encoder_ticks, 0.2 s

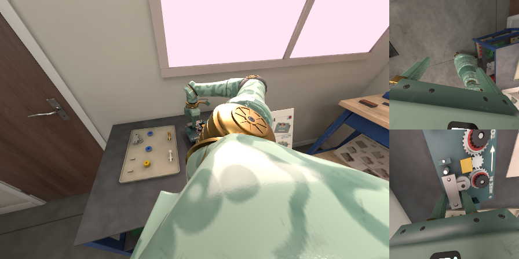R joints 114 107 -126 86 -119 86 -80, 241 -660 93, 1 0 -100, -60 80 0, 35. L joints 134 51 -111 88 159 -128 80, 466 334 424, 1 0 -100, 0 -100 0, 110. Torso joints 399. Base. Head -74 42. Camera 68 -80 592, 20 -71 -67, -96 -27 0
3345,3265,613,3029,691,3024,1134,35,3578,2633,785,3046,3857,595,2955,110,399,0,0,2048,1200,2530

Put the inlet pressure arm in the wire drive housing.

3346,3264,612,3027,692,3023,1133,41,3578,2633,785,3045,3857,595,2955,110,399,0,0,2048,1201,2530
